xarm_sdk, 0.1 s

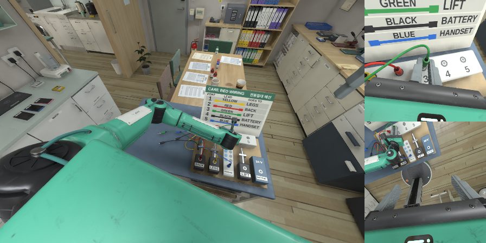R 437 -247 588, 0 0 -100, 0 -100 0, 110. L 626 -77 107, 76 -11 -64, -15 -99 -1, 13. Base. Head 24 52. Camera 124 29 745, 56 25 -79, 41 -91 0
right.set_servo_cartesian([437.3, -247.1, 587.5, -179.9, 0.2, 0.0])
right.set_gripper_position(850)
left.set_servo_cartesian([625.8, -76.6, 107.1, -179.2, -49.8, -9.1])
left.set_gripper_position(97)
base.move(0.0, 0.0, 0.0)
head.move(24.1, 52.0)

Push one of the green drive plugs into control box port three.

right.set_servo_cartesian([437.4, -247.2, 587.5, -180.0, 0.2, 0.0])
left.set_servo_cartesian([625.8, -76.7, 104.6, -179.0, -49.9, -9.1])
left.set_gripper_position(0)
head.move(24.0, 52.0)
